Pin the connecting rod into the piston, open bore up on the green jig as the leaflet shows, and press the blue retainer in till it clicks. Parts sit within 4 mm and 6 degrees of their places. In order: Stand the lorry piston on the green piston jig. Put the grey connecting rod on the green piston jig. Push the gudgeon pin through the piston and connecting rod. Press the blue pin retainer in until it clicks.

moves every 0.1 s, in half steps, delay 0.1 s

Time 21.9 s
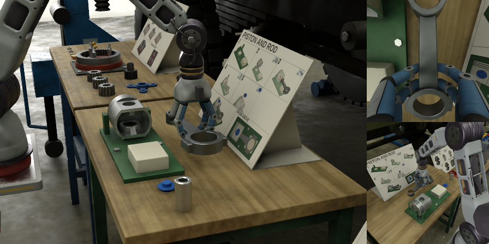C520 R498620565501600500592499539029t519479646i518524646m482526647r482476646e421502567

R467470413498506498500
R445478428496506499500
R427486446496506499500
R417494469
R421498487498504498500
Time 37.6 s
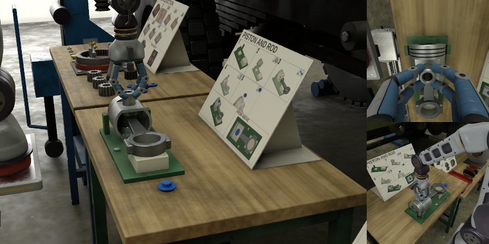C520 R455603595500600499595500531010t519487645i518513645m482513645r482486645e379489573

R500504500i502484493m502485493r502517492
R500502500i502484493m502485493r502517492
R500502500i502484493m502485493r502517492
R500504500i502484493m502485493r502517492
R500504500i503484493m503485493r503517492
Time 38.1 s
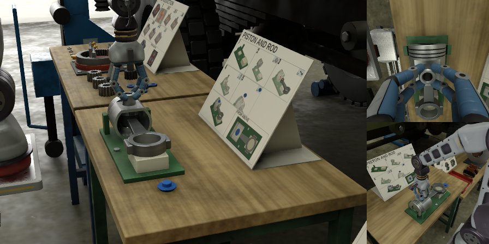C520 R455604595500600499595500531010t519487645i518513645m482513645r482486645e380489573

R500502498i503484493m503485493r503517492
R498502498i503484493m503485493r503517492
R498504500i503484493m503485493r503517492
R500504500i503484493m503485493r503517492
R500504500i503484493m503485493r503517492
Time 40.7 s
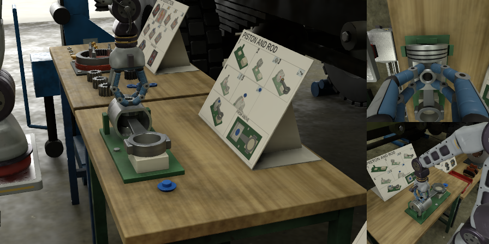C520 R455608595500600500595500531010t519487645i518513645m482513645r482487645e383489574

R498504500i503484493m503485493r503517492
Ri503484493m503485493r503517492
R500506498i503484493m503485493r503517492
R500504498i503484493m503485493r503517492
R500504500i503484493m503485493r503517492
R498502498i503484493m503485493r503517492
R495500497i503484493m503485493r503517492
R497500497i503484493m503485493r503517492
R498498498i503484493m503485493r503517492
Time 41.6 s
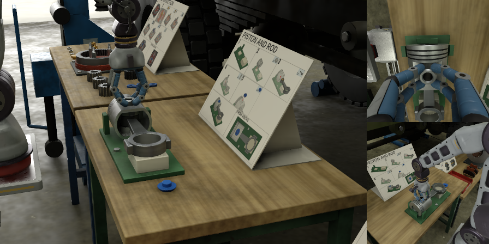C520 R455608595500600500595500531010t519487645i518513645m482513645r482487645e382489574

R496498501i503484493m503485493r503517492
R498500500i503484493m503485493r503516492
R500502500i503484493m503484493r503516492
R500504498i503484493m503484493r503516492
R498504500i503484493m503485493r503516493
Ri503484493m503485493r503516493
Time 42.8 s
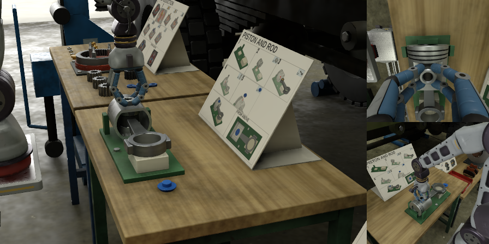C520 R455608596500600499595501531010t518487645i518513645m482513645r482487645e382489574

R500502500i503484493m503485493r503516492
R500504500i503484493m503485493r503516492
Ri503484493m503484493r503516492
R502504502i503484493m503484493r503516493
R505502503i503484493m503485493r503516493
R505500503i503484493m503485493r503516493
R504498501i504484493m503485493r503517492
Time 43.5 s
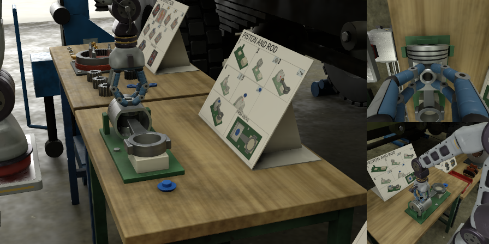C520 R455608596499600499595501531010t518487645i518513645m482513644r482486645e383489574

Ri504485493m503485493r503517492
R502498500i504485493m503485493r503517492
R502500500i504485493m504485493r503517492
R502502500i504484493m504485493r503517492
Ri504484493m504485493r504517492
R502504500i504484493m504485493r504517492
R504502499i504484493m504485493r504517492
R505500497i504484493m504485493r504517492
Ri504485493m504485493r504517492
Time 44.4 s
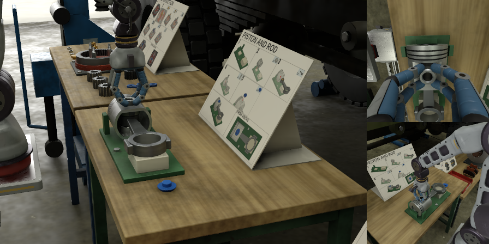C520 R455608595499600500595501531010t519487645i518513645m482513644r482486645e383489574

R503498495i504485493m504485493r504517492
R502496498i504485493m504485493r504517492
R500498500i504484493m504485493r504517492
R500502500i504484493m504485493r504517492
R500504500i504484493m504485493r504517492
R500506500i504484493m504485493r504517492
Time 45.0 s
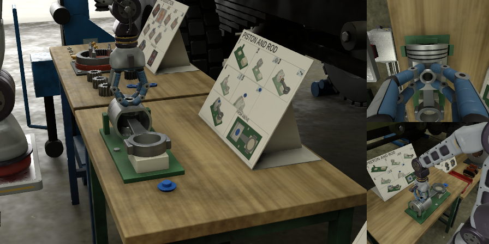C520 R455608595499600500595501531010t518487645i518513645m482513644r482487645e383489574

Ri504484493m504485493r504517492
R499502496i504484493m504485493r504517492
R499502494i504484493m504485493r504517492
R497500497i504484493m504485493r504517492
R495498497i504484493m504485493r504517492
R498498498i504484493m504485493r504516492
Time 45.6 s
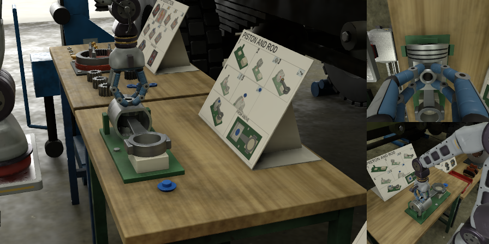C520 R455608595500600500595500531010t518487645i518514645m482513644r482487645e382489574

R500502500i504484493m504485493r504516492
Ri504484493m504485493r504516492
R500504500i504484493m504485493r504516492
R500506498i504484493m504485493r504516492
R498504498i504484493m504485493r504516492
R496502501i504484493m504485493r504516493
Ri504484493m504485493r504516493
R496500499i504484493m504484493r504516493
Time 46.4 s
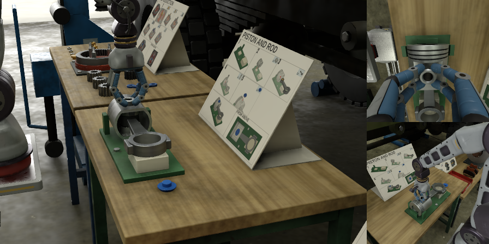C520 R455608595500600500595500531010t518487645i518514645m482514644r482487645e382489574

R494498501i504484493m504484493r504516493
R495500503i504484493m504484493r504516493
R495498503i504484493m504484493r504516493
R498496500i504484493m504484493r504516493
R500500500i504483493m504484493r504516493
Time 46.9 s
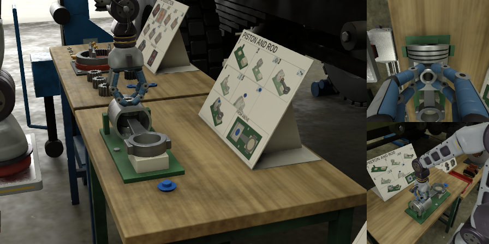C520 R454608595500600499595500531010t518487645i518514645m482514645r482487645e382489574

R500504500i504483493m504484493r504516493
R498504500i504484493m504484493r504516493
R498506500i504484493m504484493r504516493
Ri504484493m504484493r504516493
R499504504i504484493m504484493r504516493
R499502506i504484493m504484493r504516493
R499500506i504484493m504484493r504516493
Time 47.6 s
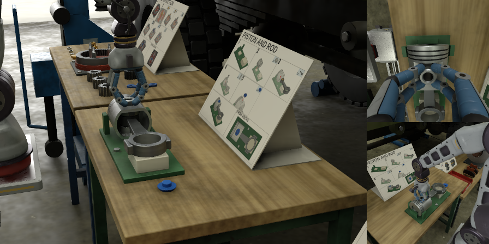C520 R455608595500600499595500531010t518487645i518514645m482514645r482487645e382489574

R501498506i504484493m504484493r504516493
R502500502i504483493m504484493r504516493
R502502498i504484493m504484493r504516492
R500502500i504484493m504484493r504516492
R500504500i504484493m504484493r504516492
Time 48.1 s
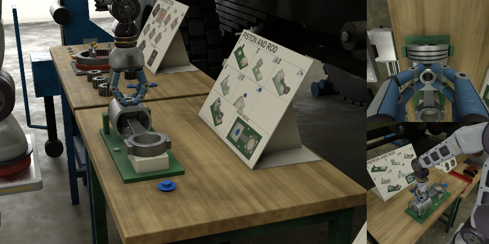C520 R455608595500600499595501531010t518487645i518514645m482514645r482487645e382489574

Ri504484493m504484493r504516492
R500502502i504484493m504484493r504516492
R503500503i504484493m504484493r504516492
R505500505i504484493m504484493r504516492
R505498503i504484493m504484493r504517492
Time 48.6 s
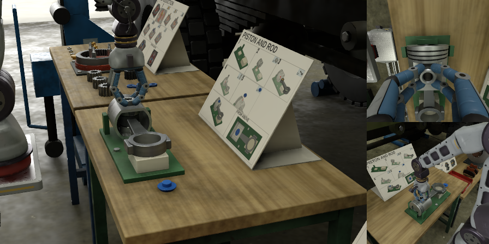C520 R455608596499600499595501531010t518487645i518513645m482513644r482486645e383489574

Ri504484493m504485493r504517492
R502500500i504485493m504485493r504517492
Ri504485493m504485493r504517492
R500502500i504485493m504485493r504517492
Ri504485493m504485493r504517492
R502504500i504485493m504485493r504517492
R504502501i504484493m504485493r504517492
R506500499i504485493m504485493r504517492
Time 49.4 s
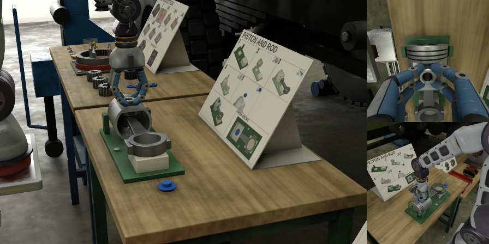C520 R455608596499600500595501531010t518487645i518513645m482513644r482486645e383489574

Ri504485493m504485493r504517492
R506498499i504485493m504486493r504517492
R504496499i504485493m504486493r504517492
R500498500i504485493m504486494r504517492
R498502500i504485493m504486494r504517492
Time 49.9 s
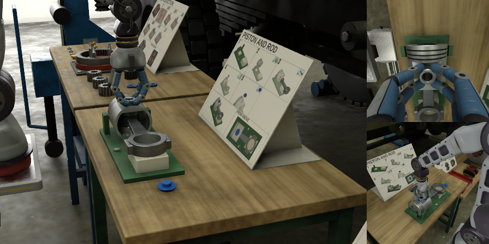C520 R456608595499600499595501531010t519486645i518513645m482513644r482486645e383489574

R500504500i504485493m504486494r504517492
Ri504484493m504486493r504517492
Ri504484493m504485493r504517492
R502502498i504484493m504486493r504517492
R503502495i504484493m504486493r504517492
R503500495i504484493m504486493r504517492
R501498496i504485493m504486494r504517492
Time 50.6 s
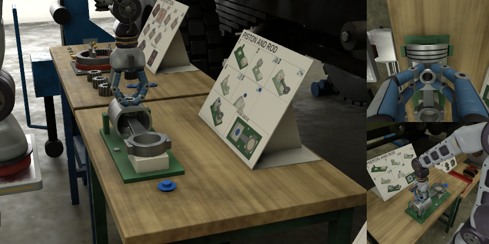C520 R455608595499600500595501531010t519487645i518513645m482513644r482486645e383489574

R500498498i504485493m504486494r504517492
R498500498i504484493m504486494r504517492
R500502498i504484493m504486494r504517492
R500504500i504484493m504485493r504517492
Ri504484493m504485493r504517492
R500504498i504484493m504485493r504517492
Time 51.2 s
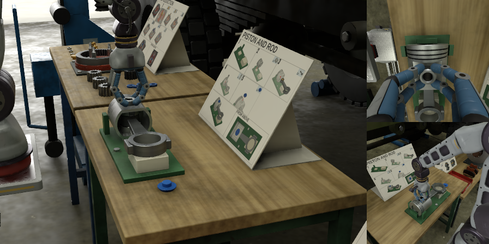C520 R455608595500600500595500531010t519487645i518513645m482513644r482487645e383489574

R499502494i504484493m504485493r504517492
R499500494i504484493m504485493r504517492
R497500495i504484493m504485494r504516493
R497498495i504484493m504485494r504516493
R498498498i504484493m504485494r504516493
R498500500i504483493m504485493r504516493
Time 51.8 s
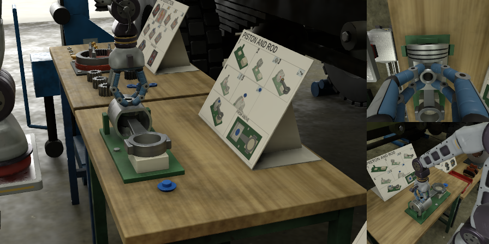C520 R455608595500600500595500531010t519487645i518514645m482514645r482487645e382489574

R500504500i504483493m504484493r504516493
Ri504484493m504484493r504516493
R500506500i504484493m504485493r504516492
R498504498i504484493m504485493r504516492
R496502499i504484493m504485493r504516492
R495502497i504484493m504485493r504516493
R494500499i504483493m504484493r504516493
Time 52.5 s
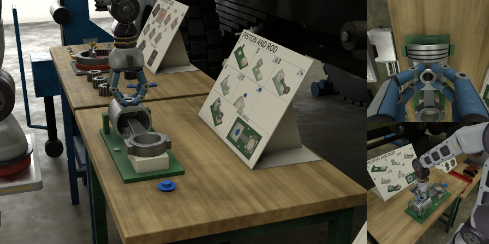C520 R455608595500600500595500531010t519487645i518514645m482514645r482487644e382489574

R496498501i504483493m504484493r504516493
R498500500i504483493m504484493r504515493
R500502500i504483493m504484493r504515493
R498504500i504483493m504484493r504516493
R498506500i505483493m504484493r504516493
Ri505483493m505484493r504516493
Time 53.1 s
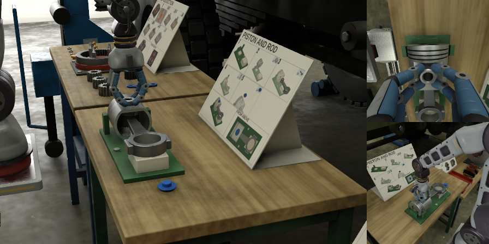C520 R455608595500600500595500531010t518487645i518514645m482514645r482487645e382489574

R497504503i505483493m505484493r504516493
R495502503i505483493m505484493r505516493
Ri505483493m505484493r505516493
R497498505i505483493m505484493r505516493
R498498502i505483493m505484493r505516493
R500502500i505483493m505484493r505516493
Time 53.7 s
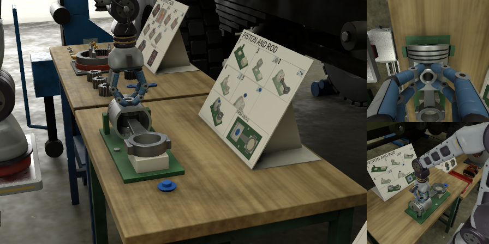C520 R454608595500600499595500531010t518487645i518514645m482514645r482487645e382489574

Ri505483493m505484493r505516493
R500504500i505483493m505484493r505516493
R500506500i505483493m505484493r505516493
R498504502i505483493m505484493r505516493
R499502506i505484493m505484493r505516493
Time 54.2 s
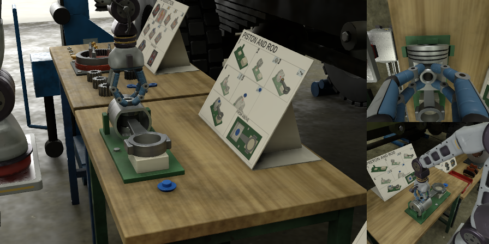C520 R455608595500600500595500531010t518487645i518514645m482514645r482487645e382489574

Ri505484493m505484493r505516493
R501500506i505484492m505484493r505516492
R503498503i505484492m505484493r505516492
R502500500i505484492m505485493r505516492
Ri505484493m505485493r505517492
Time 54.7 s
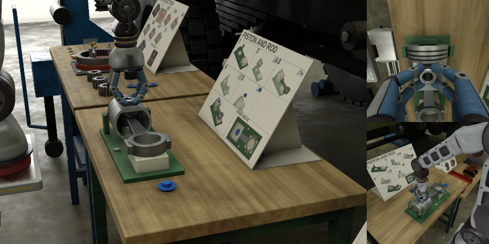C520 R455608596500600499595501531010t518487645i518513645m482513645r482487645e382489574

R500502500i505484493m505485493r505517492
R500504502i505484493m505485493r505516492
Ri505484493m505485493r505516492
R502502502i505484493m505485493r505516492
R505500503i505484493m505485493r505517492
R502500502i505484493m505485493r505517492
R500502500i505484493m505485493r505517492
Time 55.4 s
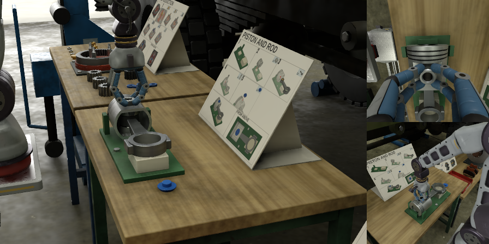C520 R455608596499600499595501531010t518487645i518513645m482513644r482486645e383489574

Ri505484493m505485493r505517492
R500504500i505484493m505485493r505517492
Ri505484493m505485493r505517492
Ri505484493m505485494r505517493
Ri505484493m505485494r505517493
Ri505484493m505485494r505517493
R502506500t499509496i503486494m503486494r503515493
Rt499504498i502493497m502494497r502507497
R500504500t500499500i500500501m500500501r500500501
R500502500i500501500m500501500r500499500
Rt500499500i500501500m500501500
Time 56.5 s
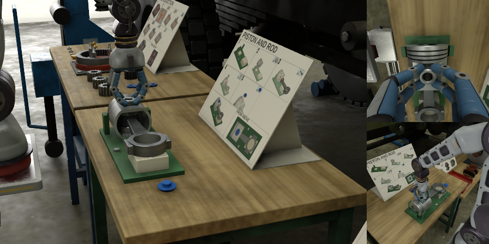C520 R455608595500600499595501531012t519485645i518514645m482514645r482486645e382489574

Ri500501500m500501500r500499500
Rt499498500i500502500m500502500r500498500
Rt499494500i500507500m500507500r500494500
Rt499489501i500512501m500512501r500489501
Rt500487502i500514502m500513502r500487502
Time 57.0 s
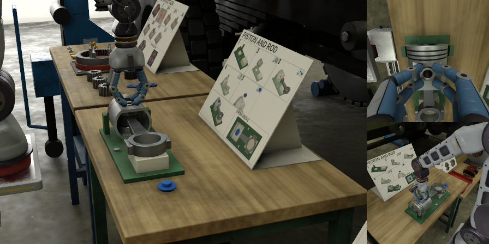C520 R455608595500600499595500531020t518482645i518518645m482518645r482482645e382489574

Rt500489502i500512502m500512502r500488502
Rt500492502i500510502m500510502r500490502
R501490496m500506501r500494501
R502474489t500503500i500497500m500497500r500503500
R506470470t500511497i500485496m500484496r500516496
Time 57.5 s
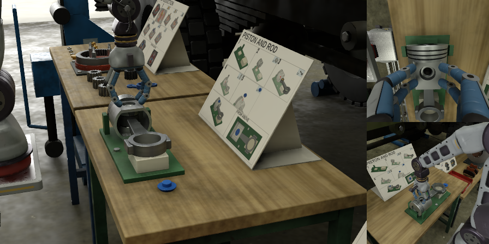C520 R455606595500600499595500531047t518468647i518532647m482531647r482469647e380489573

R511480446t500517495i500476493m500476493r500524493
R516488423t500501500i500501501m500501501r500499501
R519492408i500508503m500509503r500491503
R521494401
R523494399t500497501
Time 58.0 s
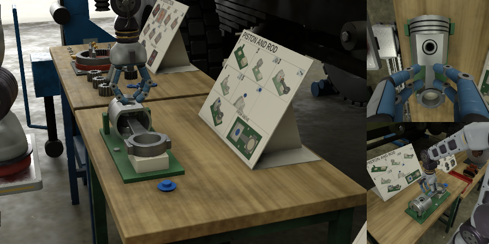C520 R459601576500600500595500531032t518475646i518523646m482524646r482477646e380489571

R525500398
R527506398
R531516401
R536522404
R539534409
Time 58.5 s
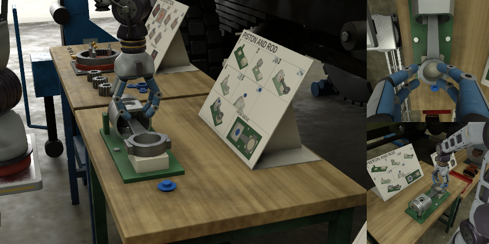C520 R466603549500600500595500531036t518474647i518526646m482526646r482474647e390490565

R542542413
R548550420
R549554426
R547556432500500498500
R542552440
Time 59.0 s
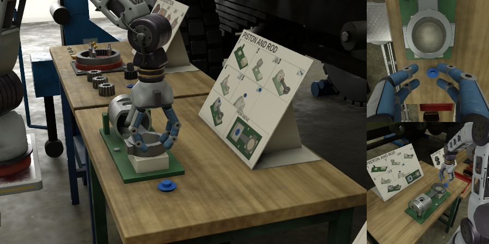C520 R478615526499600500595501531036t518474647i518526646m482526646r482474647e410498554

R535542453
R524530468
R513516483
hold
hold
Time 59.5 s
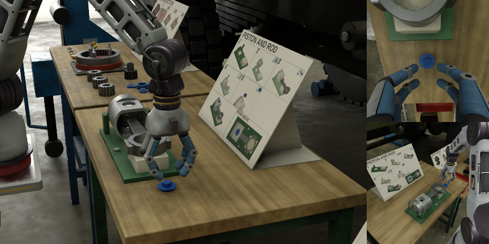C520 R485624517500600500595500531036t518474647i518526646m482526646r482474647e418502548

R500500500
hold
hold
R498518500
R496534501500498500500
R498538498
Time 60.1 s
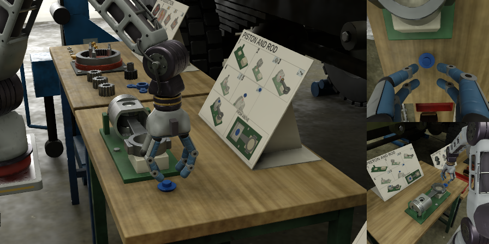C520 R485626517500600500595500531036t518474647i518526646m482526646r482474647e420504547

R500530498500500500500
R500522500
R500514500
R500508500
hold
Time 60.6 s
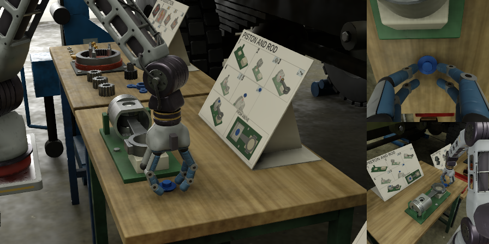C520 R485633517500600500595500532036t518474647i518526646m482526646r482474647e423506546

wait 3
Rt500504500i500497500m500497500r500503500
R500502500t500507500i500493500m500493500r500507500
Rt501500500i500490500m500490500
Rt500499500i500501500m500495500r500505500
Rm500495500r500505500
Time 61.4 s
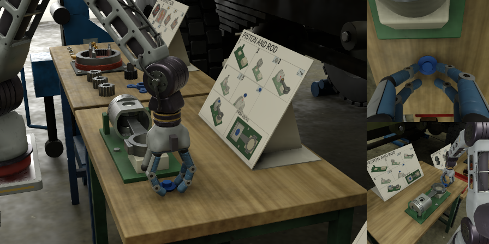C520 R485633517500600500595500532032t519474647i518523647m482519647r482480647e423505546

Rt500508498i500492497m500495498r500506498
Rt500510498i500488497m500492497r500508497
Rm500494497
R498490502t500507498i500489497m500495498r500505498
R498468502t500508498i500488497m500496499r500504499
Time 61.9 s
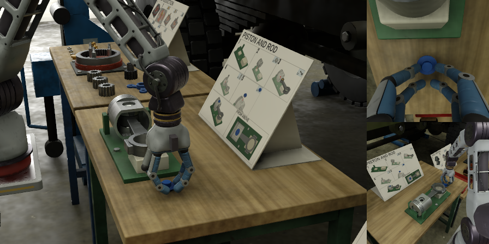C520 R485632517500600500595500532027t518479647i518521646m482511644r482489644e422505546

R497440507t500509497i500487496m500496499r500504499
R496416517i500485495m500496498r500504498
R489406533t500511496i500484494m500496498r500504498
R482408547t500512496i500483494m500496498r500504498
R475422563t500513495i500481493m500495498r500505498
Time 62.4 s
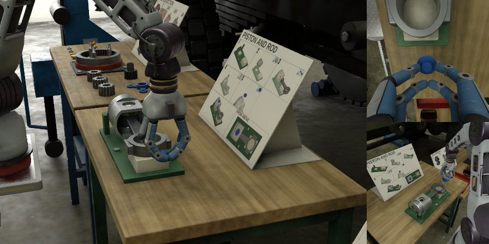C520 R482611524500600500595500532026t518479647i518521647m482507642r482493642e409497554

R470442578
R465464592t500514495i500479492m500494498r500506498
R462482598
R461492601
R463496602
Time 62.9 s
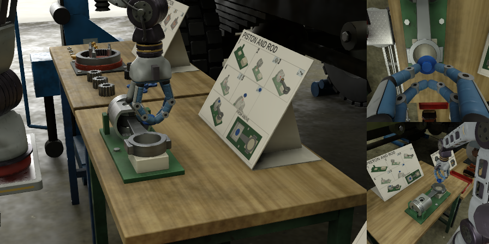C520 R472601549500600499595500532026t518479647i518521647m482506642r482494642e393491566

R463496602
R461498601
R461496601
R461496603
R464498596
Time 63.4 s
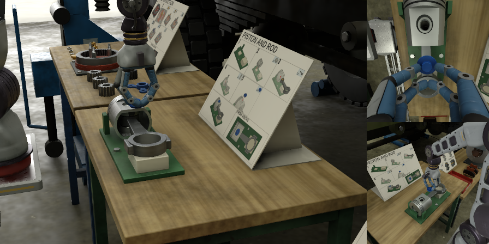C520 R462600576500600499595500532026t518479647i518521647m482506642r482494642e381489571

R469498583
R478504560
R487514536
R496516517
hold
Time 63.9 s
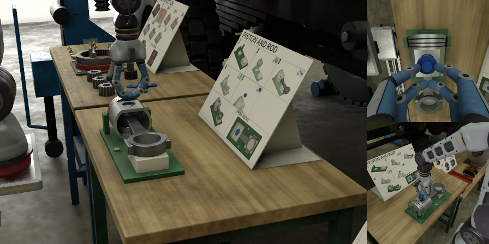C520 R457602591500600499595500532026t518479647i518521647m482506642r482494642e379489573

hold
R500500500
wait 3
R500502500
R500506500498500500500
R502510500496500501500
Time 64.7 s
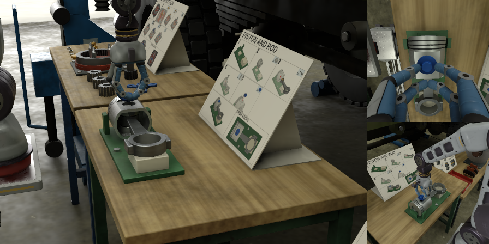C520 R457603591500600500595500532026t518479647i518521647m482506642r482494642e380489573

R502512500
R500510500
R498510500
R500512500
R500512500
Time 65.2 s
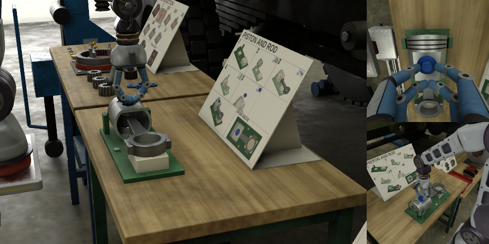C520 R457606591500600498595501532026t518479647i518521647m482506642r482494642e382489573

R500510500
R500510500
R500514500
R498518500
R500500500500500500500
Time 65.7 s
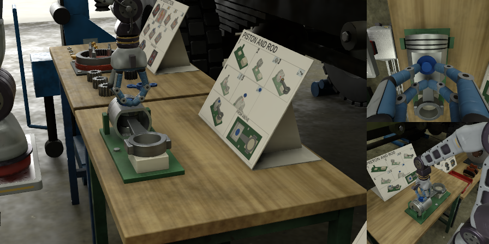C520 R457607591500600499595501532026t518478646i518521646m482506642r482494642e383489574

hold
hold
hold
hold
hold
R498500502498500500500
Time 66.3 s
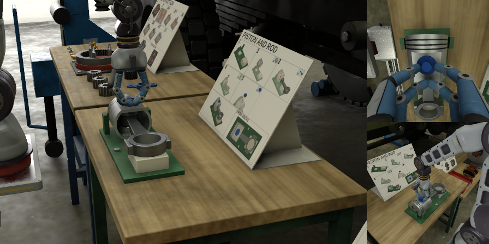C520 R457607591500600499595501532026t518478647i518521646m482506642r482494642e383489574

R498498502
R498496500
hold
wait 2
Rt500511496i500483494m500498499r500502499
R500494502t500498499i500498498m500513503r500487503
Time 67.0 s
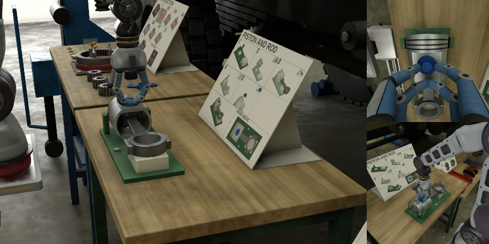C520 R457607591500600498595501532026t518479647i518521647m482506642r482493642e383489574

Rt500484500i500515500m500530504r500470504
Rt500478501i500522500m500535504r500466504
Ri500521501
R500498498m500513500
R500480500
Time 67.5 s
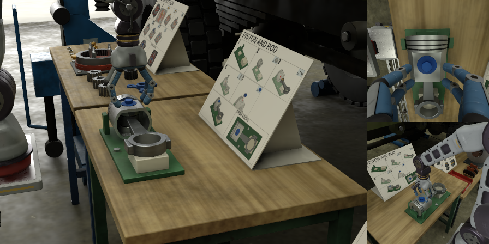C520 R457606591499600498595501532066t518459647i518541647m482541647r482459647e382489574

R500458502
R497436507
R496420511
R495416515
R496424517
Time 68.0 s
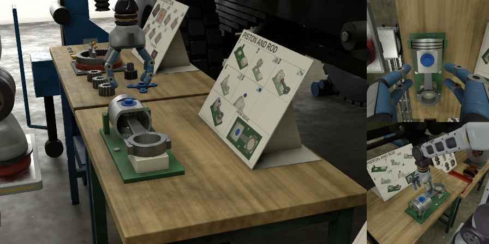C520 R456588593500600498595501532067t518458647i518542646m482542646r482458647e373488571

R495440515
R496460511
R499480506
hold
hold
